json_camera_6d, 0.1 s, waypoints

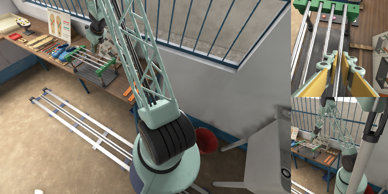R -441 -393 1054, -44 28 85, 51 -70 50, 11. Base. Camera 843, 0 -58 -81
{"arm": {"position": [-0.441, -0.393, 1.054], "rotation": [-0.735, -0.658, -0.163, 0.513, -0.698, 0.500], "gripper": 0.011}, "base": [0.000, 0.000, 0.000]}

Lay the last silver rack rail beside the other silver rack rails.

{"arm": {"position": [-0.442, -0.386, 1.062], "rotation": [-0.737, -0.656, -0.163, 0.511, -0.698, 0.502], "gripper": 0.000}, "base": [0.000, 0.000, 0.000]}
